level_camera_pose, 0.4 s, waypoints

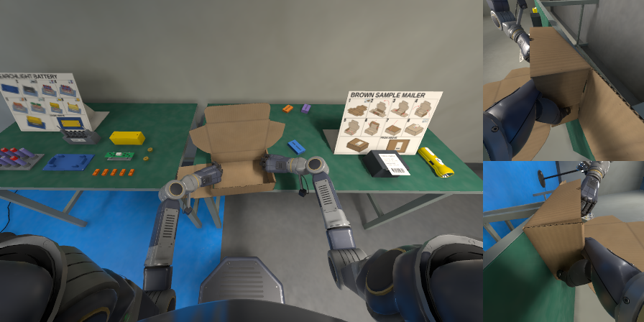R 122 615 444, -18 73 66, -98 -15 -10, 6, tips 13 36 124, 21 56 124, 4 57 125, -13 59 122, -28 61 110. L -124 609 408, -5 57 82, -100 0 -7, 0, tips 16 -40 124, 21 -51 125, 6 -51 124, -12 -50 121, -27 -48 108. Base. Head 0 53. Camera 647, 0 79 61, 100 0 0
R531654361482573566402485490006t500500500i500500500m500500500r500500500l500500500 L469652352495557582400500493000t500500500i500500500m500500500r500500500l500500500 B500500500 E500500

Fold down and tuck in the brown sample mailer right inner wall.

R531654362486572568401491489000t502508498i500501500m500497499r500498499l499496499 L469654353495557582400500494000t504488495i499512495m498501500r500501500l500499501 E499500
